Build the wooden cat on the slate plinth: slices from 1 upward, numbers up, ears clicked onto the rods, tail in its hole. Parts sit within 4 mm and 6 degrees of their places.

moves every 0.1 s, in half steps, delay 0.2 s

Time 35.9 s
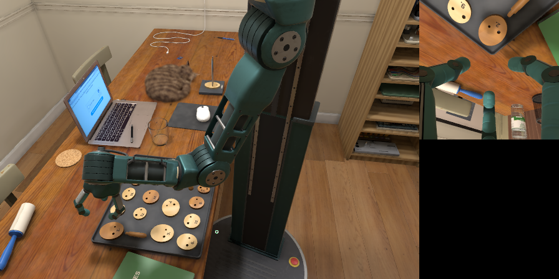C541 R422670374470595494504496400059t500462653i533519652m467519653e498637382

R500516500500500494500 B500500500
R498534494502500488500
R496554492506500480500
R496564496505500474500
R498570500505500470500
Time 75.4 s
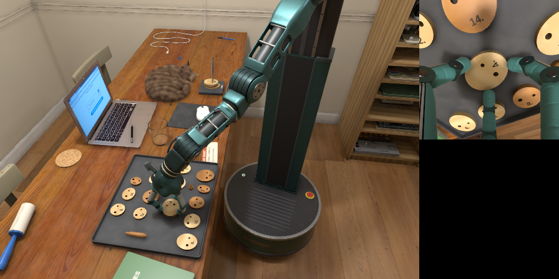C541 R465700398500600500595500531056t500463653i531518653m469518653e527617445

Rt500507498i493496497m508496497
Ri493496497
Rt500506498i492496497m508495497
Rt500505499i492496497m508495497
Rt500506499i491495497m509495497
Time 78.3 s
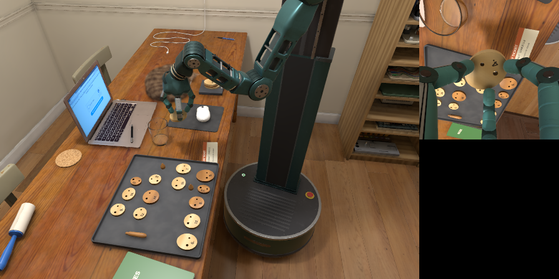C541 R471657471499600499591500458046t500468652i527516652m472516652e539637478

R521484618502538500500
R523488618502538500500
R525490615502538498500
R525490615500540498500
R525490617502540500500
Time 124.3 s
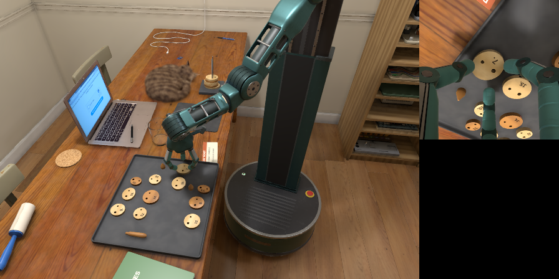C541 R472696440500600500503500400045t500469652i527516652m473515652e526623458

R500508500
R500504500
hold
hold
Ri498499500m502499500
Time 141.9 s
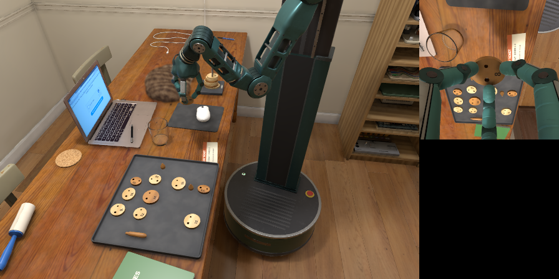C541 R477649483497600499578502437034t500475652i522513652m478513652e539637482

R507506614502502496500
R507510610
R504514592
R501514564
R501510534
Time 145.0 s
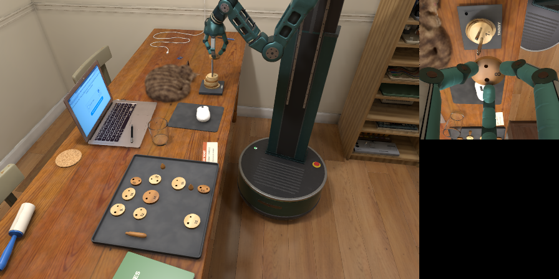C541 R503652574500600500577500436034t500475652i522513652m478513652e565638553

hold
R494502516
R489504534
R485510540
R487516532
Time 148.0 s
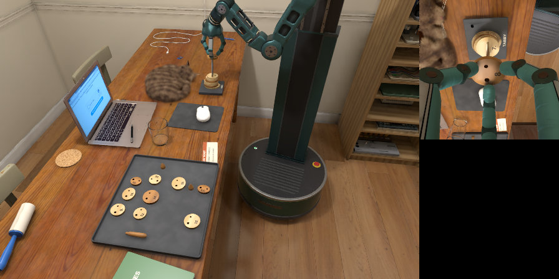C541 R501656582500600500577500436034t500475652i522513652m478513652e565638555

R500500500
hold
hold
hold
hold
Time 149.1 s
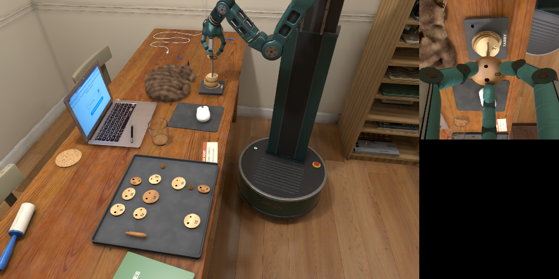C541 R501656582499600501577501436034t500475652i522513652m478513652e566638555

hold
hold
hold
hold
hold
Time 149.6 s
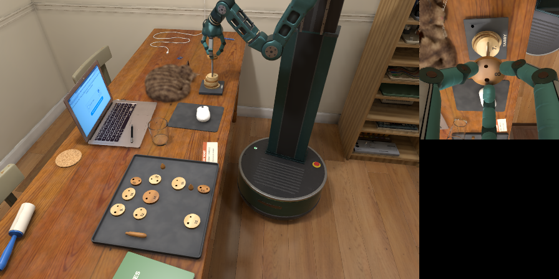C541 R501656582500600501577501436034t500475652i522513652m478513652e566638555

R500494500
R500488500
R500488500
R500494500500500498500
hold
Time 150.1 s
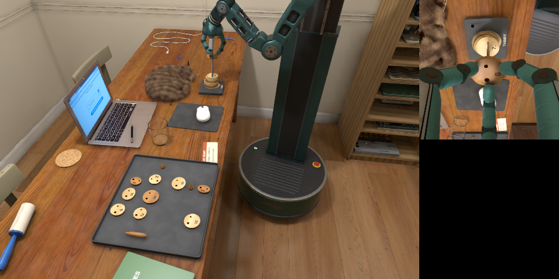C541 R501655582499600500577501436034t500475652i522513652m478513652e565638555

hold
hold
R500504498
R500508498498502500500
R500512500
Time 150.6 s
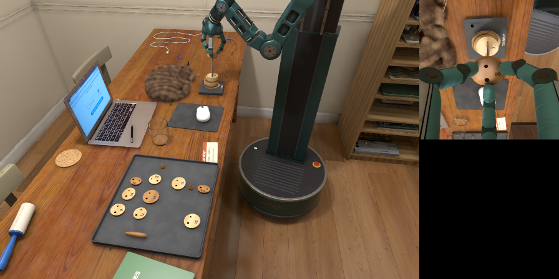C541 R501654582500600500577500436034t500475652i522513652m478513652e564637555

R500512502
R500512500
R500514500
R500500500
hold
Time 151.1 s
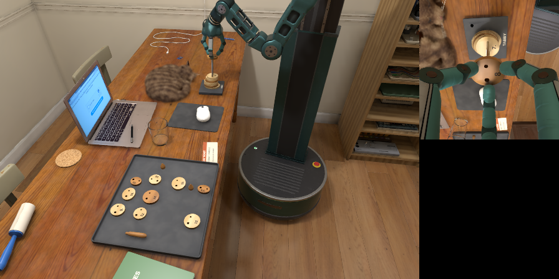C541 R501656582500600500576500435034t500475652i522513652m478513652e565637555

hold
hold
hold
hold
hold
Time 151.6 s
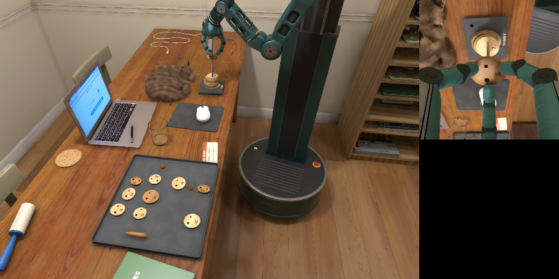C541 R501656582500600499576499435034t500475652i522513652m478513652e565637555

R500502500
R500504500
R502508500
R502514500
R500500500
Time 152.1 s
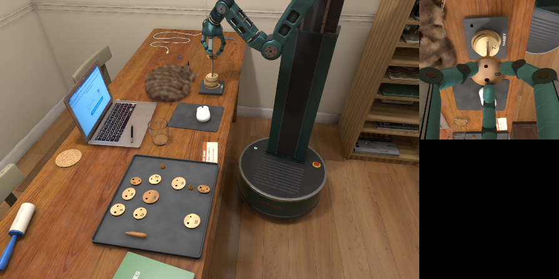C541 R501656582500600500576500435034t500475652i522513652m478513652e565637555

hold
R498500500500500500500
hold
hold
hold
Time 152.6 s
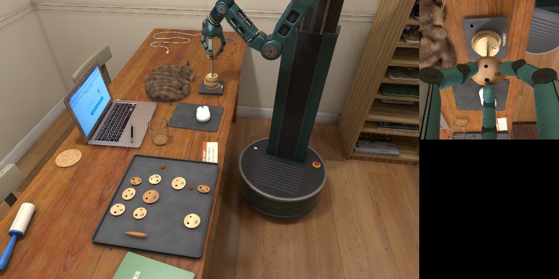C541 R501656582500600500576500435034t500475652i522513652m478513652e565638555

hold
R500502500
R500504500
R500508500
R500512500
R500516500
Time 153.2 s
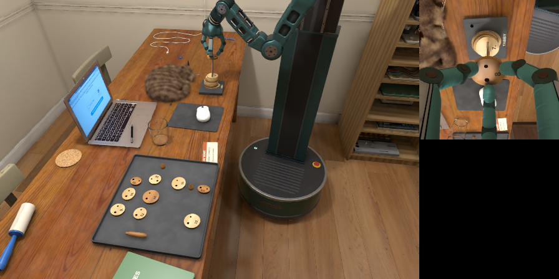C541 R501656582500600500576500435034t500475652i522513652m478513652e565638555

R500500500
hold
hold
hold
hold
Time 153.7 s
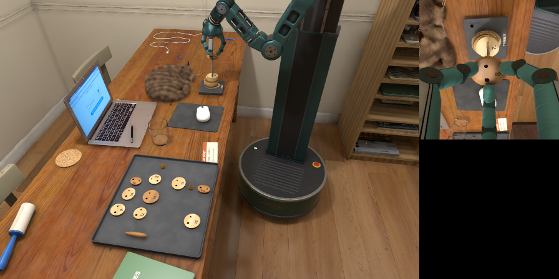C541 R501656582500600500576500435034t500475652i522513652m478513652e565638555

hold
R502486486
R505472472
R507474458
R509488456
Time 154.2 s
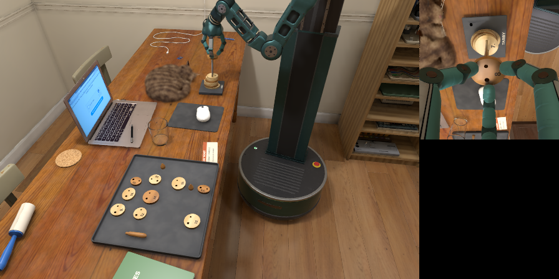C541 R501654580500600500576500435034t500475652i522513652m478513652e565638555

R507496468
hold
hold
hold
hold
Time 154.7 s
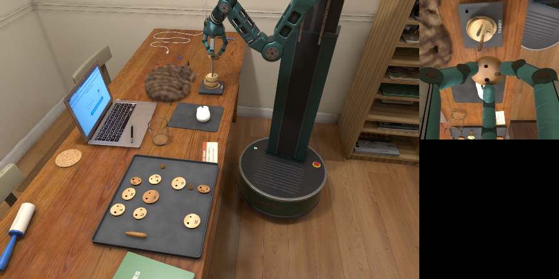C541 R503652573500600500576500435034t500475652i522513652m478513652e565638552

R496502520
R493504540
R491512548
R493516542
R497514524
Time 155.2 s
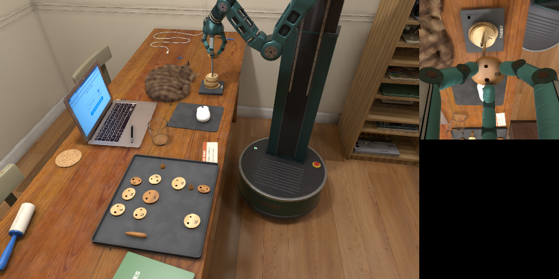C541 R502652578500600500576500435034t500475652i522513652m478513652e564637554

hold
hold
hold
hold
hold
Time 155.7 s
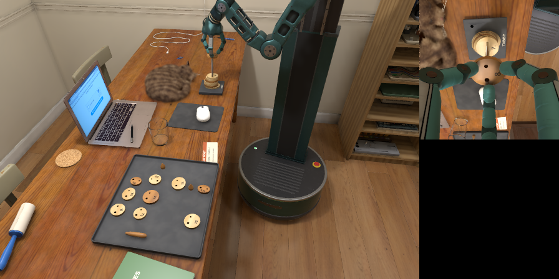C541 R501655582500600500576500435034t500475652i522513652m478513652e564637556

R500500502
hold
R500502502
R500504502500498500500
R500508500
R502508500
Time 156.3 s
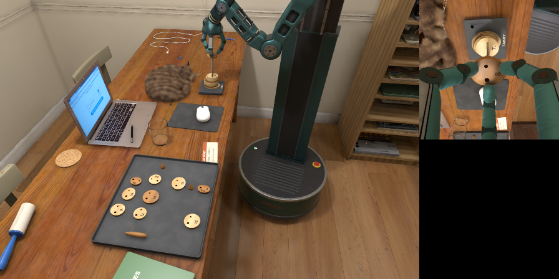C541 R501655583500600500576500435034t500475652i522513652m478513652e564637556

R502510500
R500510500
R500512500
R500500500
hold
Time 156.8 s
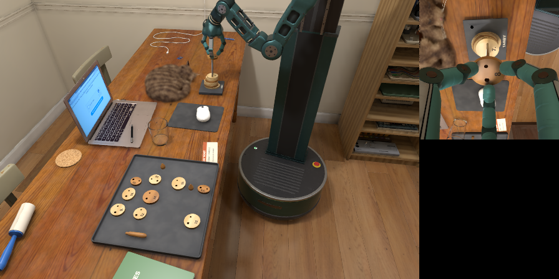C541 R501656583500600500577500436034t500475652i522513652m478513652e565638556

hold
hold
hold
hold
hold
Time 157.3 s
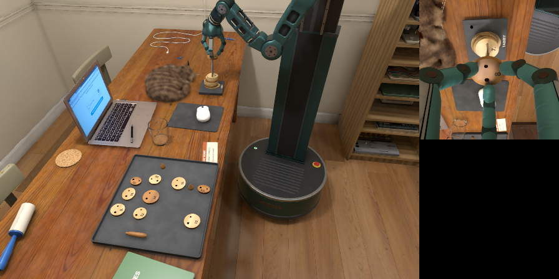C541 R501656583500600500577500436034t500475652i522513652m478513652e565638556

R500504500
R500508500
R500510500
R500512500
hold
hold
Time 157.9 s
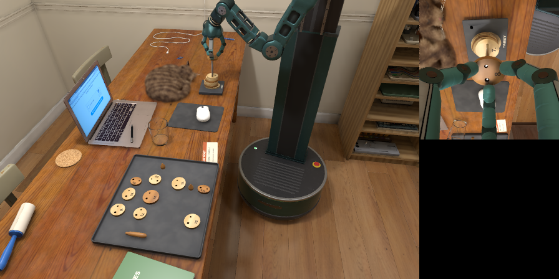C541 R501658583500600500577500436034t500475652i522513652m478513652e566638555

hold
R498516500
R498532500
R500552500
R500562500
R498570500
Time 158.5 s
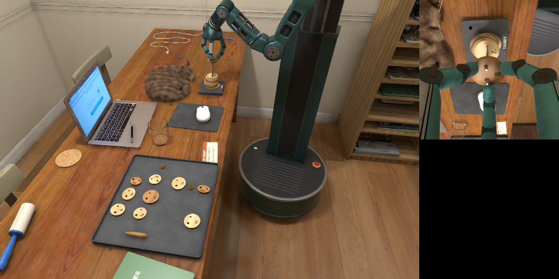C541 R501662583500600500577500436034t500475652i522513652m478513652e568639555

R500566500
R500554500
R500538500i488493495m511494495
R500520500t500505498i492495496m507496496
Rt500499500i499499499m500500499
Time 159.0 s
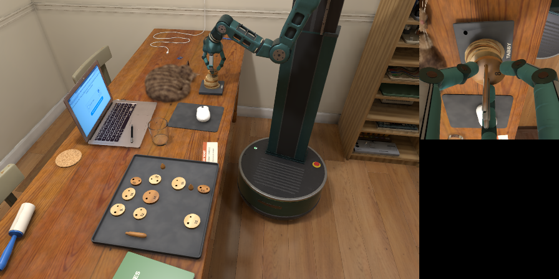C541 R501677583500600500577499436034t500475652i522513652m479512652e574641553

R500500500t500495501i504502500m495503500
Rt500494501i505503500
Rm495503501
R500500500t500498500i502501500
hold
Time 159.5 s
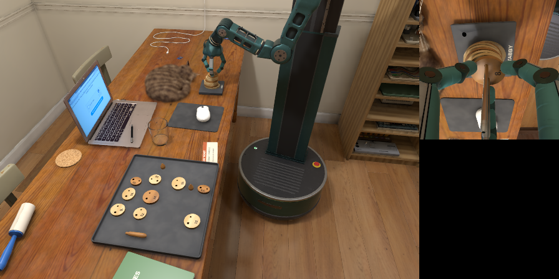C541 R501680583500600500577500436040t500471652i525514652m475514652e575641553

hold
hold
R500478500
R500452500
R498420500
R498400498500502500500t500503500i498499500m503498500
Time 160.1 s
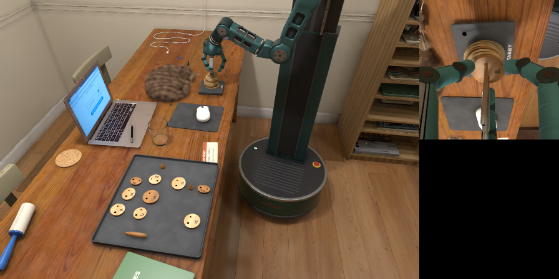C541 R501677583500600500577500436045t500469652i527515652m473516653e575641553

R496390490500504504500t500503499i497498499m504498499
R491398476500510508500t500506498i492496497m508495497
R479428444498524514500t500501500i499500500m501499500
R466460417494538520500t500503500i497498499m504498499
R462484405493548522500t500498502i503502502m497502502
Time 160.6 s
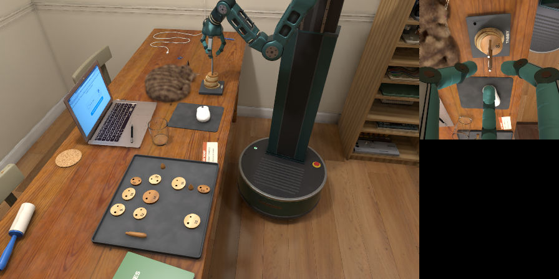C541 R499653579495600500573504432035t500474651i522513651m478513651e566638554

R464496407489550522500t500498501i502501501
R462506407487548524500m497502501
R460514407483546528500t500499500
R460526407481544532500
R464538409479542533500
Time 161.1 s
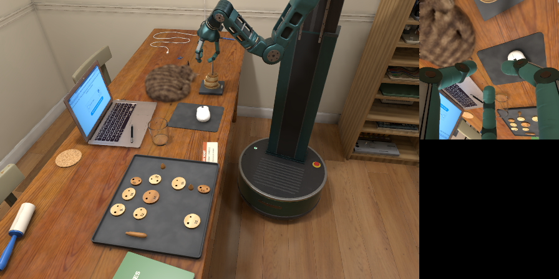C541 R489650556474597498539509408039t500472653i524514652m476514653e562637545

R474546421477544523500
R485552436474546511500
R493554454474550499500
R497554466476548491500
R497546478482536488500
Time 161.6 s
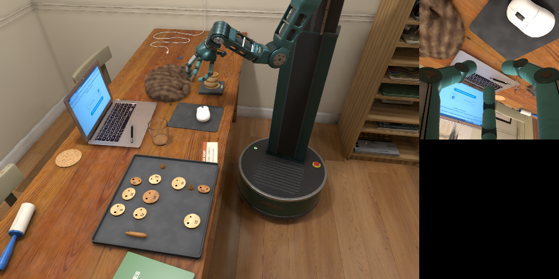C541 R482661536455589495499494400040t500472653i524514652m476514653e565638537

R500538486488522492500
R500520494
R500506498498502498500
R500500500
hold
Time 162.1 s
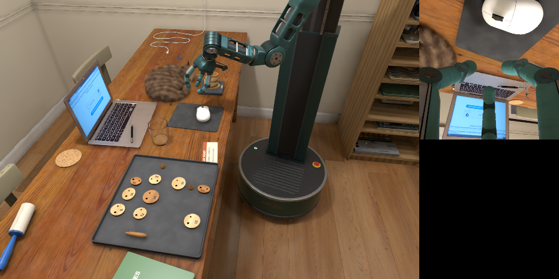C541 R481670532459591495476484404040t500472653i524514652m476514653e561636535

hold
B504500500
B510500500
B518500501
B526500501
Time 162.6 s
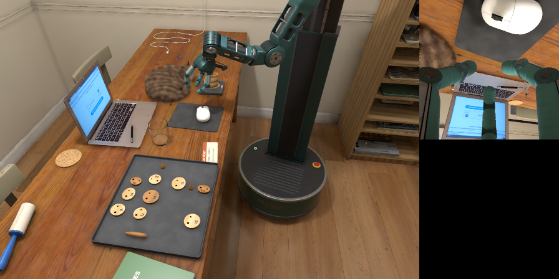C541 R481670531460591495476484404040t500472653i524514652m476514653e560635535

B534500501
B542500501
B548500501
B554500502
B559500502
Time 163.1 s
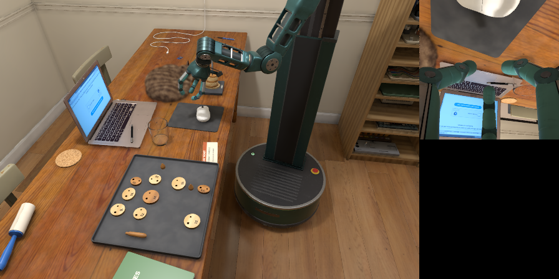C541 R475670516460591494476484404040t500472653i524514652m476514653e555635522

B564500502
B568500502
B571500502
B574500503
B576500503
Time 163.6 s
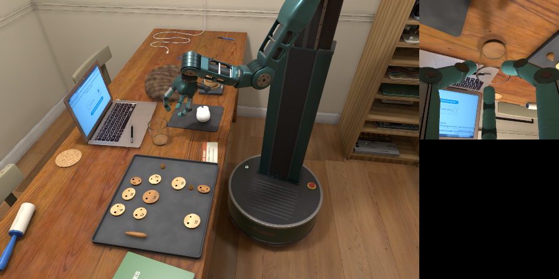C541 R462670486460591494477484404040t500472653i524514652m476514653e543635493

B577500503
B577500502
B576500502
B574500502
B572500502
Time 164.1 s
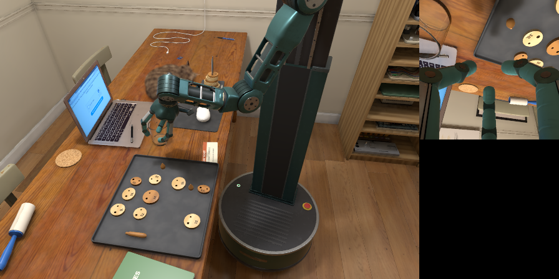C541 R448670449460591494477484404040t500472653i524514652m476514653e528635458

B570500502
B565500502
B560500502
B555500502
B549500502
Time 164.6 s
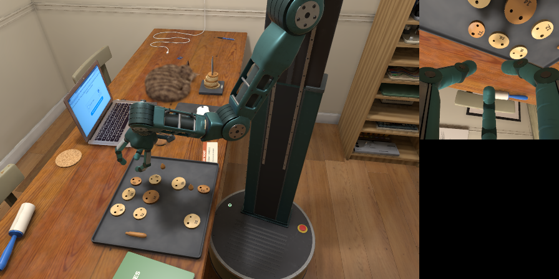C541 R434670415460591494478484404040t500472653i524514652m476514653e515635424

B543500502
B536500501
B528500501
B520500500
B513500500
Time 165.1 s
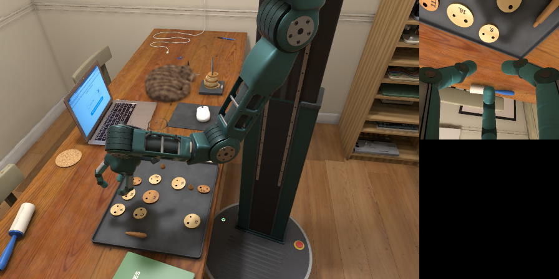C541 R426670393460591494478484404040t500472653i524514652m476514653e506635401

hold
hold
hold
hold
hold
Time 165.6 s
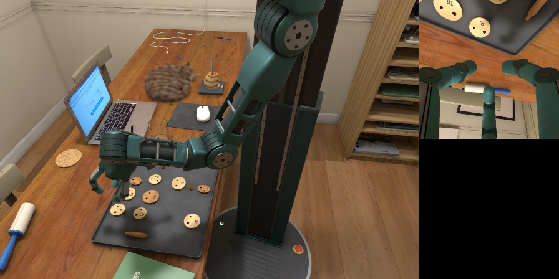C541 R425670389460591494479484404040t500472653i524514652m476514653e504635395

hold
R490514504502496498500
R480526510504494494500
R476540513504496484500
R480548508503500474500
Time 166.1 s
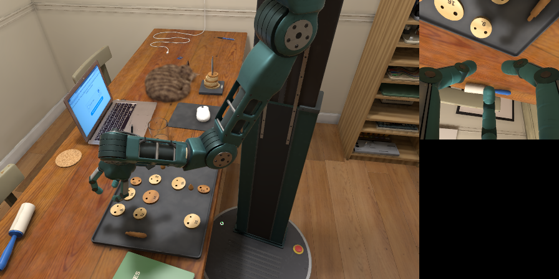C541 R423672390461592494480485403040t500472653i524514652m476514653e503635396

R488552506505504468500
R494550506505506468500
R498550504505506468500
R500552504503506470500
R500542502503506476500
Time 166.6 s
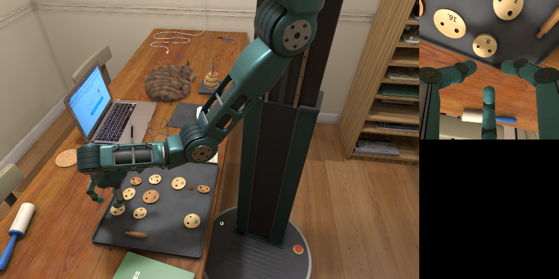C541 R420685392484599497476494403040t500472653i524514652m476514653e491628394

R504530502504504482500
R504514500
hold
R502500500
hold
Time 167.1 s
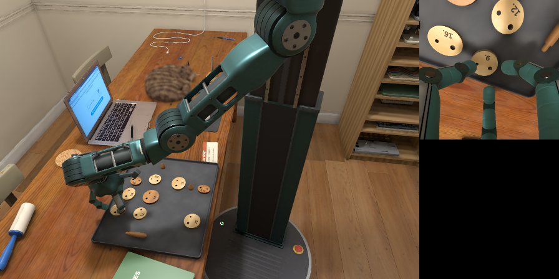C541 R421693393500600500472500404040t500472653i524514652m476514653e478616391

R500502502
R498510504
R498520506
R498526506
R500528504
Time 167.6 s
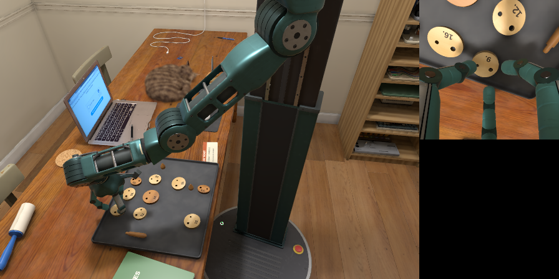C541 R421694393500600500472500404040t500472653i524514652m476514653e477616392

R500522502
R500516500
R500508500
Re486480498
hold
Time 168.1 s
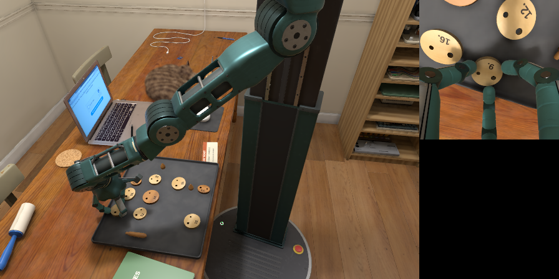C541 R421700394500600500472500404040t500472653i524514652m476514653e472609391

Rt500505500i496498500
hold
Rt500505500
Rt500506500i496498500
Rt500506500i496498500
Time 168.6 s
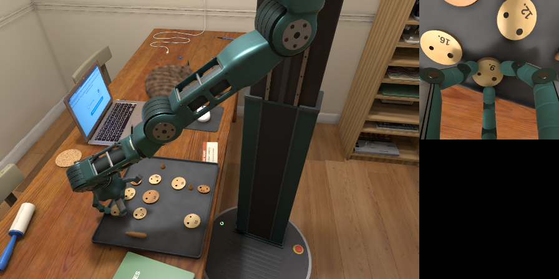C541 R421700394500600500472500404036t500475653i522512652m475514653e471607390

Rt500506500i496498500
Rt500501500i495497500
Rt500503498i497499499m503499499
Rt500507497i493496497m507496498
Rt500510496i490494495m511494496
Rt500511495i488493494m511494495
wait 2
R500500500e510518504
R500492500e524536507
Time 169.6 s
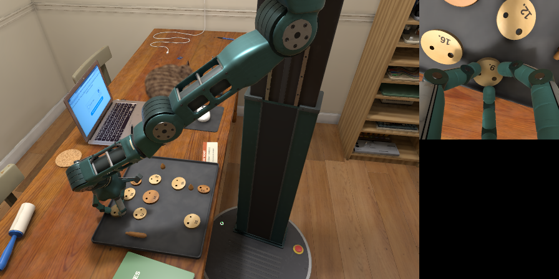C541 R421699394500600500472500404031t500478653i519511653m477514652e470606390

R500474500e536550509
R500452502t500509497i492495496m507496497e538550511
R496424510500496500500i491495496m508495497
R488404520500490500500t500510496i490494495m509495496
R473398537500484500500t500511496i489494495m510494496
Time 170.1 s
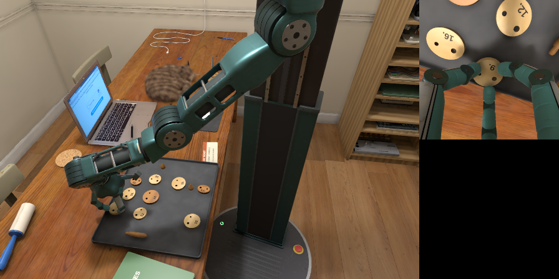C541 R421694394500600500472500404031t500478653i519511653m477514652e477615392

R459406551500482500500i488493494m511494495
R453418565500482500500
R458426579500484500500t500511495
R474436591502490502500
R488444600502494504500
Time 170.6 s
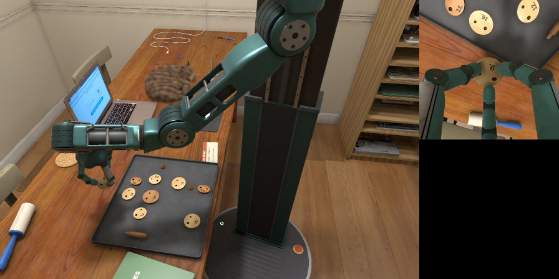C541 R414671404499600500484500401031t500479653i519511653m476514652e477616397

R510454604502496504500
R524460605
R538468603502502502500
R548472599502504502500
R556476597502504502500
